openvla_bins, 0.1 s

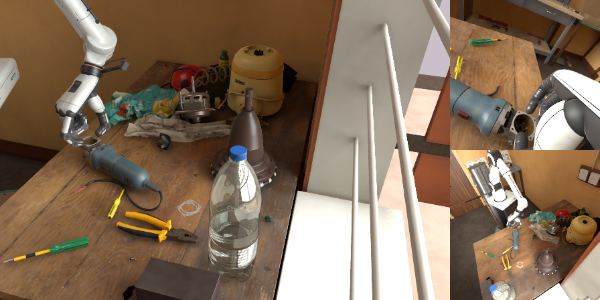R -399 -26 1236, 13 88 46, -63 44 -64, 23, tips 24 36 155, 24 98 156, 9 62 97, -14 59 86, -31 57 78. Base. Camera 1511, 3 -83 -56

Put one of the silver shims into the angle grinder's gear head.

128 128 128 128 128 128 48 128 127 128 128 129 128 128 128 128 128 128 128 128 128 128 128 128 128
